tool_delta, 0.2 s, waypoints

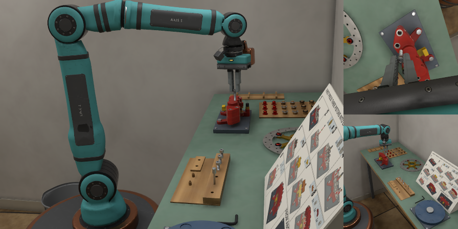R 198 351 1261, 0 100 -1, -85 1 52, 12. Camera 505, -3 32 95, 100 9 0

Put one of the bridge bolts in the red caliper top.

R432517494500500496488
